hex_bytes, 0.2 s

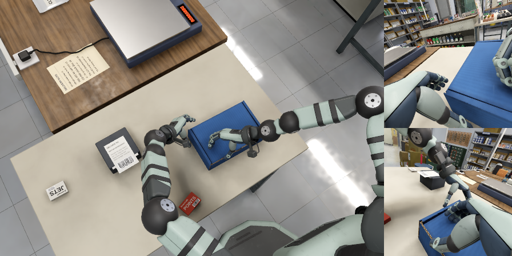R 120 1118 365, -37 83 -43, -80 -5 60, 50, tips 13 8 105, 18 71 105, 3 71 105, -9 73 101. L 24 1156 449, 53 85 -6, -12 0 -99, 81, tips 12 11 103, 18 -89 104, 3 -89 106, -11 -90 103. Base. Camera 1210, 2 93 37, 100 -3 0

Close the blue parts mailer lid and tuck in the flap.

8008008008008008005F48008008008008008008008008007F57F4809800800800800800800000800800800800800800800800800800800800800800800
